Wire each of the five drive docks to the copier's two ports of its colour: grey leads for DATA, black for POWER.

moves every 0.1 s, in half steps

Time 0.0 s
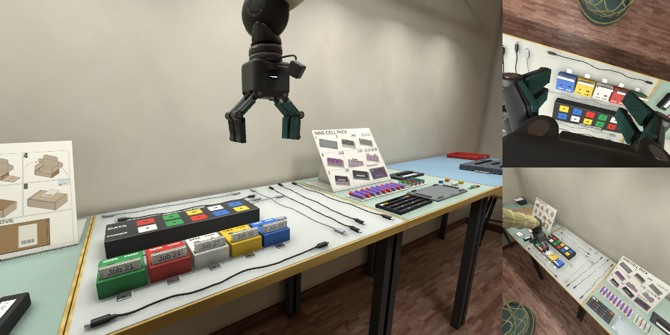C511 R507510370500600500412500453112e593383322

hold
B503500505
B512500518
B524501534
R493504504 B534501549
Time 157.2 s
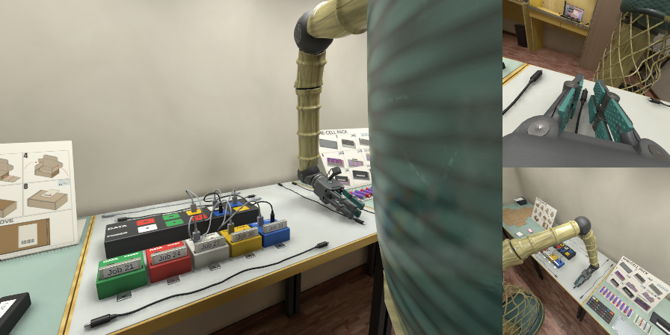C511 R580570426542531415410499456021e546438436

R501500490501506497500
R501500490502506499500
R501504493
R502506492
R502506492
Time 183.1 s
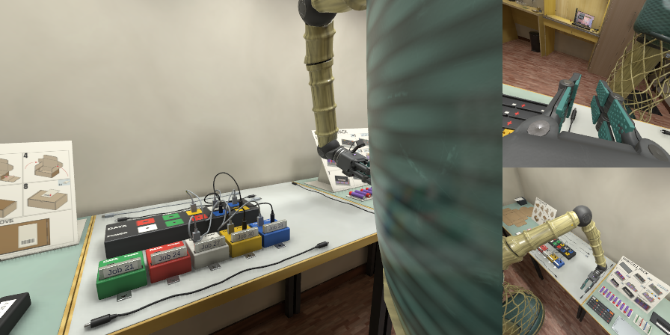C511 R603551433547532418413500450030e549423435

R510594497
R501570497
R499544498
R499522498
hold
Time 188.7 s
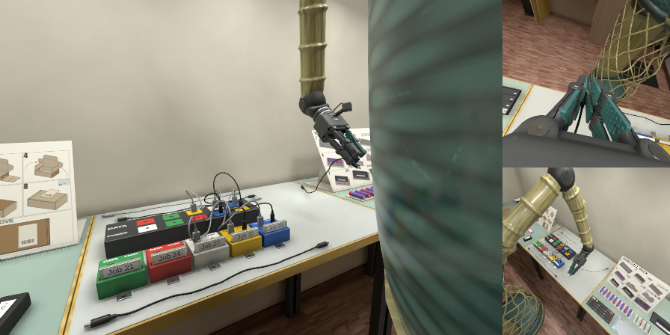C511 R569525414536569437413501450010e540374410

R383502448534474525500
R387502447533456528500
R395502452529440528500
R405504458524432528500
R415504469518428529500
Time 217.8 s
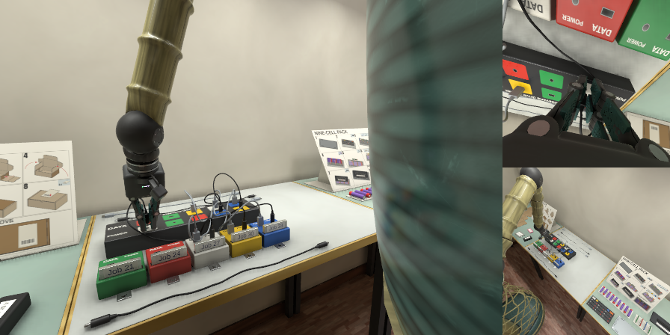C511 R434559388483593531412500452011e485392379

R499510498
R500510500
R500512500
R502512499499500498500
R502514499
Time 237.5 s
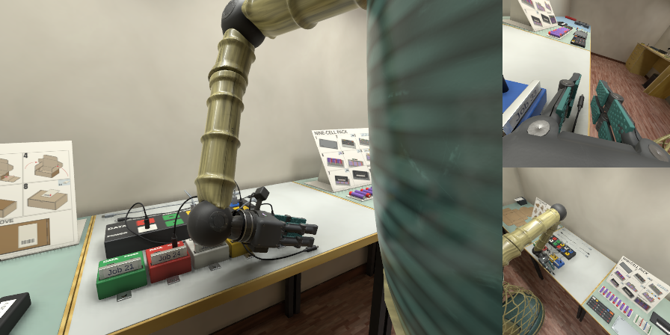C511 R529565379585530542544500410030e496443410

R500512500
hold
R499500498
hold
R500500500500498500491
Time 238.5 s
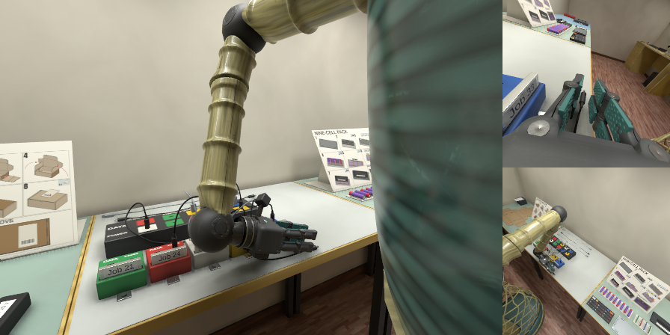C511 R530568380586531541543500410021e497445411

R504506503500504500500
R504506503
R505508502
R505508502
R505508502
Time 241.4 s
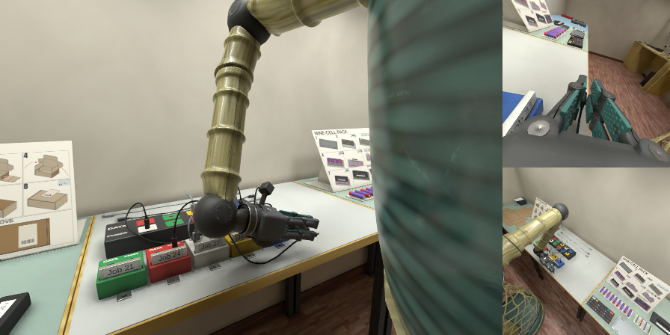C511 R532562381587531539541500409011e500440413

R499486498
R499466498
R498434501499502503500
R495408503499504503500
R486390508498510508500
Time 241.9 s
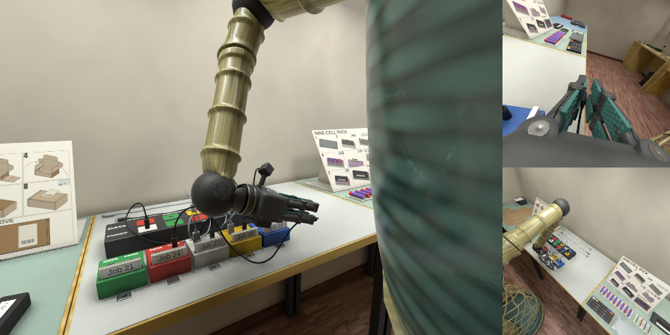C511 R531552381586533539541500409011e504427414

R475386513494520515500
R461394521491528525500
R449412528490536535500
R434446534490542544500
R422478537492546552500
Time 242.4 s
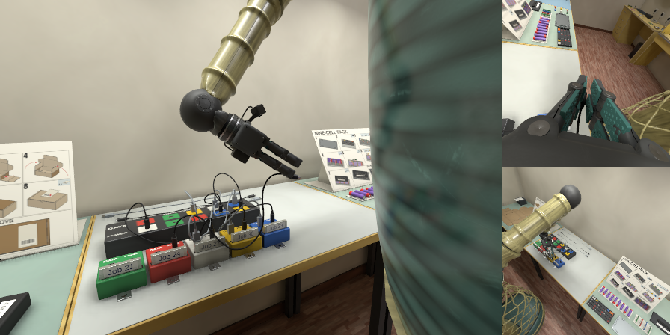C511 R519525387580558512514500401011e536399423

R415498540497546558500e623484534
R411504537503544564500
R407506534508538569500
R401508536512530569500
R397514537515522569500
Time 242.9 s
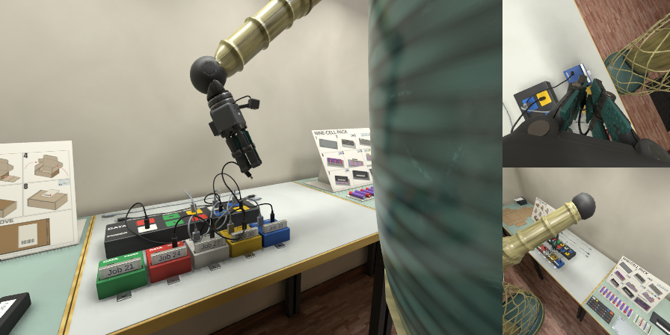C511 R496526397535593492478501403011e564398430

R393518538518512570500
R397532537518506567500
R405552535518502563500
R426578527513500550500
R448594517508498536500
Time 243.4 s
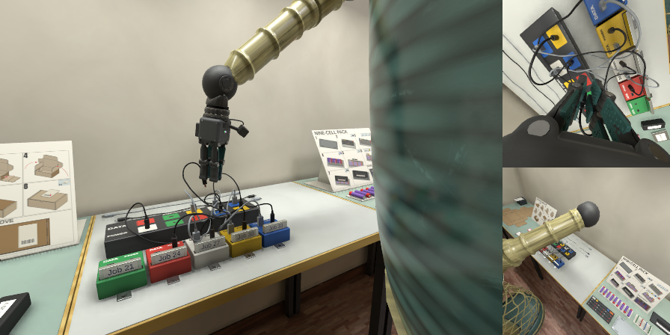C511 R470537406481598506472500404011e569405434

R470590507504498520500e479572520
R489576501503500510500
R497552499
R501532497
hold
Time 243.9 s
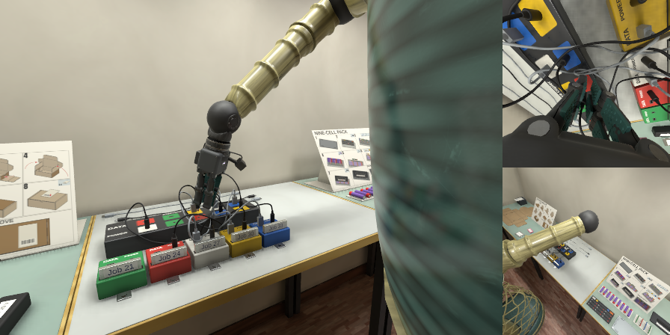C511 R466554408472596508472500404011e565418437

hold
hold
R499504498
R499508498
R500512500
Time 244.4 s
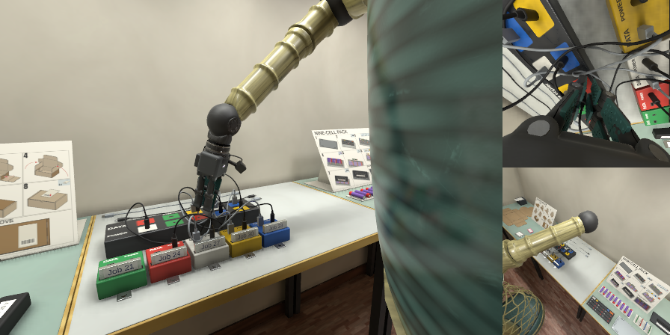C511 R466555407472596508472500404011e564419437

R499512503
R498510501
R500510500
R500512500
R502512499
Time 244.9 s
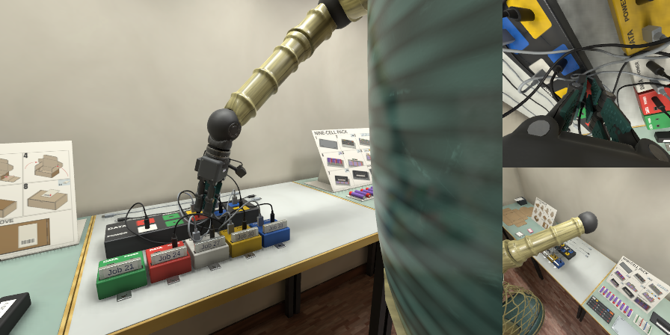C511 R466558408472596508472500404011e563421437

R502512499
R502514499
R502516499
R502520499e494516501
R502524499e492518502
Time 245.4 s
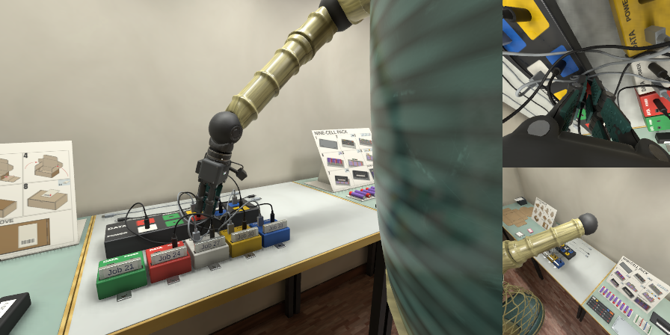C511 R467560408470595509472500404011e563423438

R502526499e489516501
R504524498e489512501
R504528498e487516500
R504530498e484514500
R500502500499500498500e497496499
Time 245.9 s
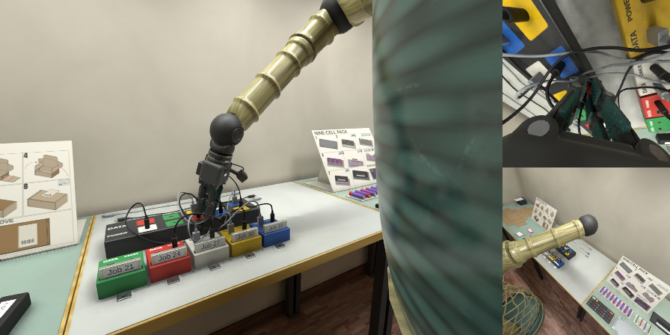C511 R467560408469595510472501404011e564424438

R500502500498500496500
hold
hold
hold
hold
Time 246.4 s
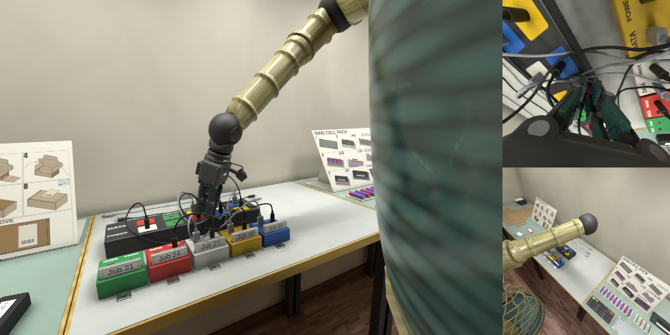C511 R467560408471595509472501404011e563423438

R504502498499500498500
hold
hold
R500500500500500500500
hold
hold
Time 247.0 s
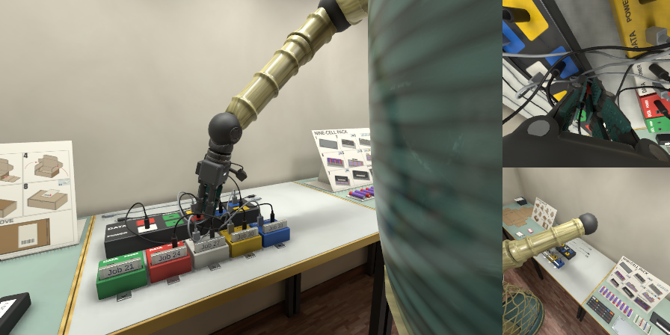C511 R467560408471595509472500404011e563423438

hold
R500500500500500500512
hold
hold
hold
R499500498500500500507
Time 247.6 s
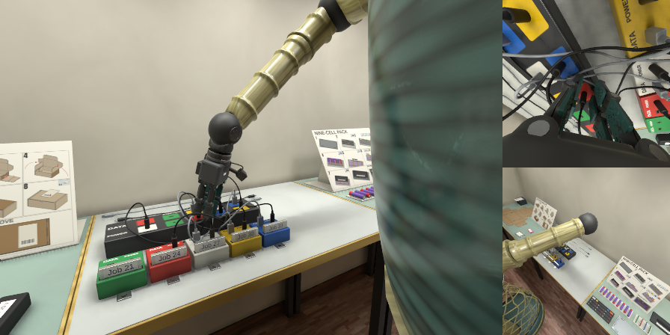C511 R467560408471595509472500404023e563423438

R501488497
R502472499
R492450498502516499500
R478430496499538498500e495470491
R460430497499558498500e480478493
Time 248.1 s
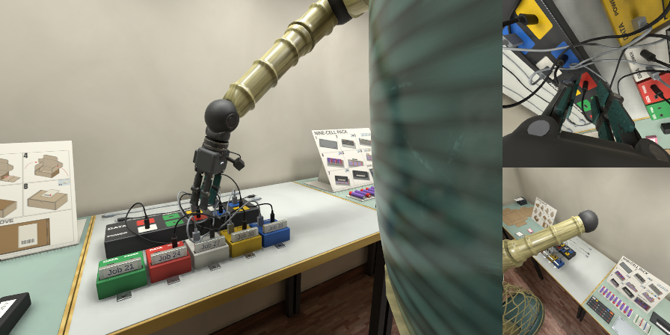C511 R465550407473595512459500409030e563417437

R449444498500572500500
R441462500500580500500
R437476502500580500500
R433486507502580499500e414510480
R432492509502580499500e410516476
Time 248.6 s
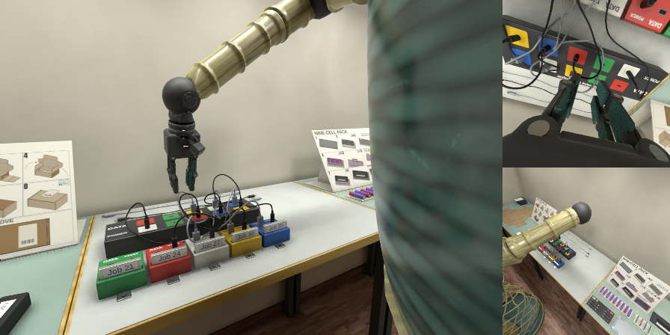C511 R449540409488596527409500458030e546416433

R430498513500578500500
R425498518499578503500
R425498520496578502500
R422496524490578503500
R423496530483576507500
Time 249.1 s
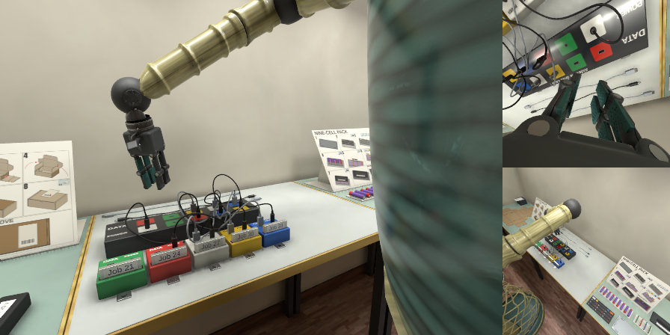C511 R430540414508597524405500530030e524422426

R422494536478574514500
R423492539471568522500
R423490542469564531500
R425488545466554541500
R426488545462542552500
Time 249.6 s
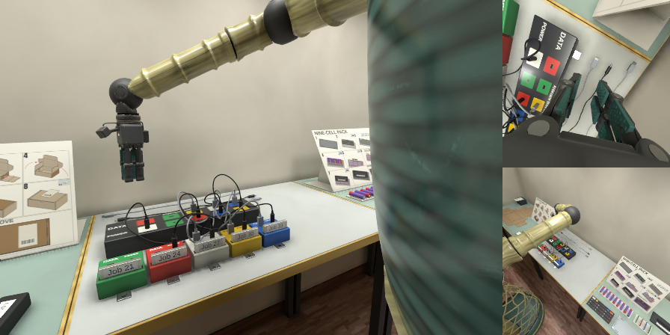C511 R408537424492600495441500581030e524435428

R431488544460526560500
R435488544459512568500
R445496541466504566500
R457508535471500559500e553618510
R462516527474500553500
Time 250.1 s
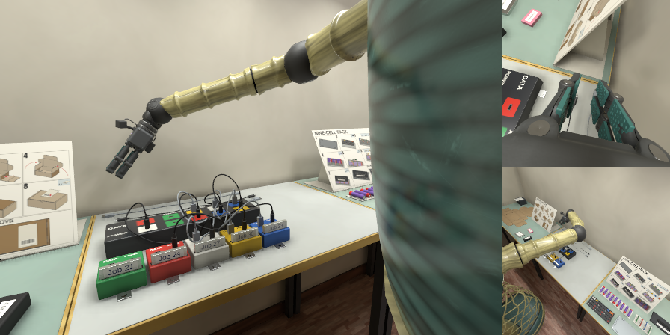C511 R393536434446578469451501587030e539462434

R468530524477500549500
R473548521479500545500
R475564521480502543500
R478584519483502539500
R483598514486502533500e463630427
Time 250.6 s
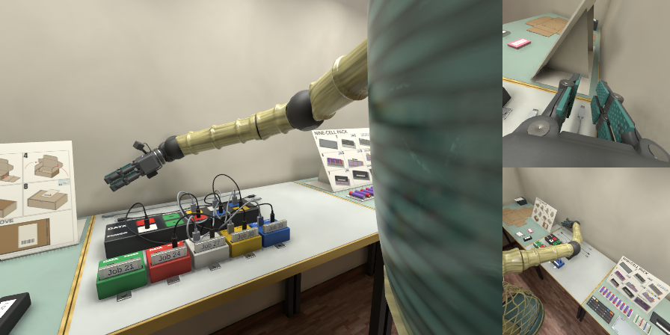C511 R385547441421543455451501587030e538497424

R491592505493500520500e460602431
R497574499e471564450
R499544498
R499524498501502502500
R499508498
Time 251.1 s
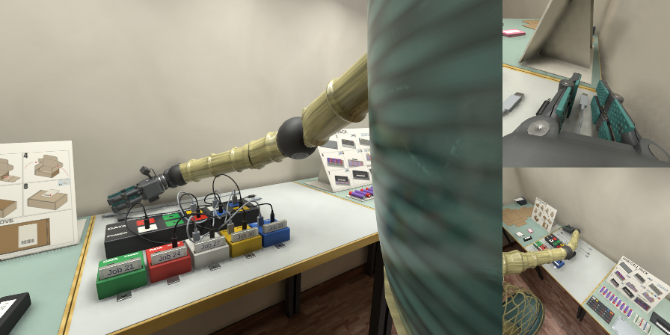C511 R384566443417531453451500587030e531513413

R501504497
hold
hold
R499500498
R497504499502502499500
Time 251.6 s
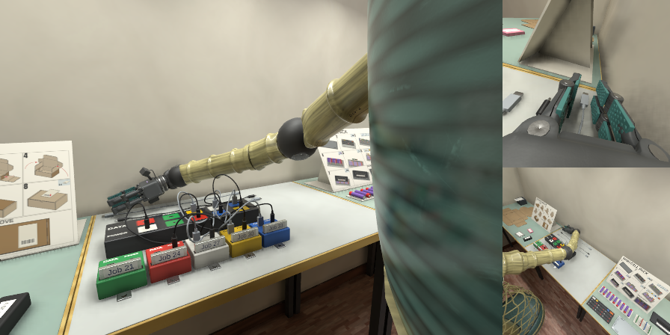C511 R384567442417531454452500587030e531513413

R496508500
R495510503500504500500
R494510501500504500495
R495510498
R495506496
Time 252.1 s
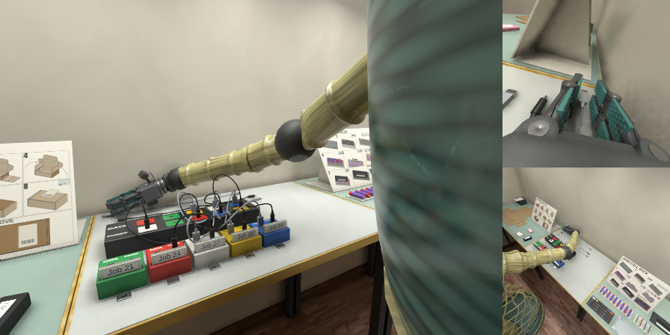C511 R382570443416531456454499589025e530514411

R495506496
R495508498
R494508497
R500500500
R502500499
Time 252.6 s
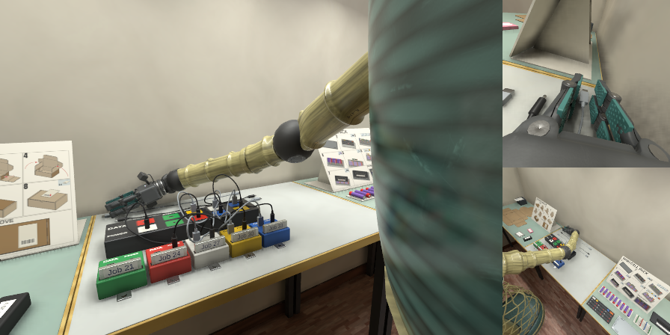C511 R382571443416531456454499589025e528514410

hold
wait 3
R499498498
hold
R499498498500500500475
hold
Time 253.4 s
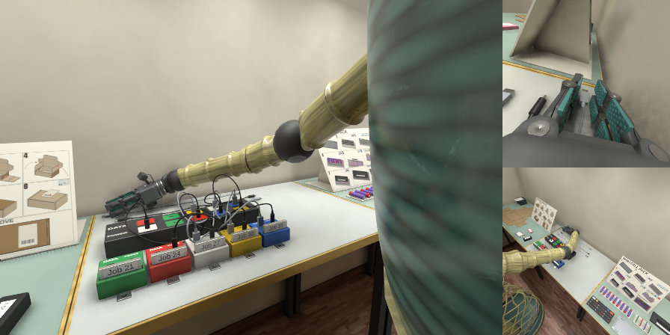C511 R382571442416531456454499589025e529514410

hold
hold
R500498500
R500490500
R500478500
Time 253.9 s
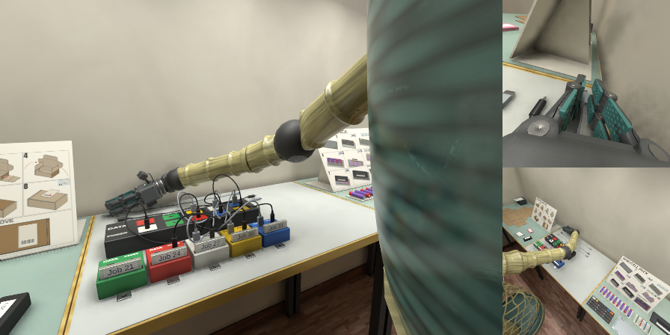C511 R382570442416531456454499589015e529514411

R500460500
R500452500
R499466498
hold
R500498500
